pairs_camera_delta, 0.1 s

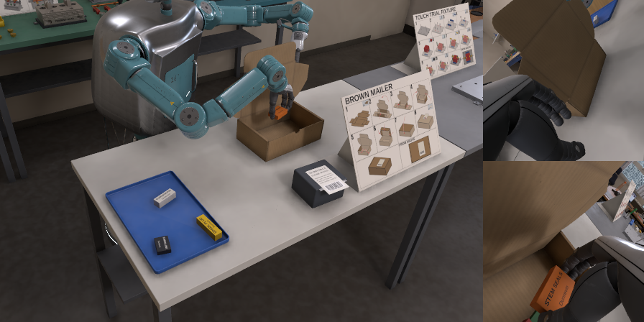R 127 -170 1535, -6 80 60, 60 -45 66, 55, tips 15 10 124, 21 80 125, 4 80 125. L 198 -363 1759, -7 89 46, 8 -45 89, 36, tips 15 -21 125, 21 -72 126, 4 -72 125. Base. Camera 905, 6 -80 -60

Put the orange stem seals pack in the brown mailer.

R: position x=+23 y=-23 z=+33 rotation rx=+0.6 ry=-7.6 rz=-5.7 grip=-15 thumb thumb_x=+1 thumb_y=+20 thumb_z=-2 index index_x=+0 index_y=-13 index_z=-2 middle middle_x=+0 middle_y=-8 middle_z=-1 | L: position x=+0 y=+0 z=+0 rotation rx=-0.1 ry=+0.0 rz=+0.0 grip=+1 thumb thumb_x=+0 thumb_y=+0 thumb_z=+0 index index_x=+0 index_y=+0 index_z=+0 middle middle_x=+0 middle_y=+0 middle_z=+0 | base forward=+0 left=+0 turn_left=+0.0
